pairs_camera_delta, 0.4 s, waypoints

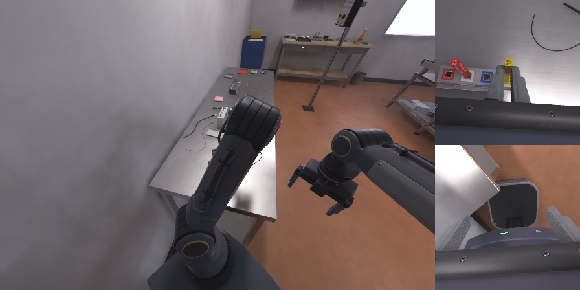R 286 160 449, 0 71 70, 66 53 -53, 110. L -9 35 743, -70 36 62, 25 -68 68, 9. Base. Camera 1557, 0 -71 -71

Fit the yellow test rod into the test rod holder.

R: rotation rx=+0.1 ry=+0.0 rz=+0.0 | L: position x=+0 y=+7 z=+6 rotation rx=+0.0 ry=+0.1 rz=-0.1 grip=-9 | base forward=+0 left=+0 turn_left=+0.0
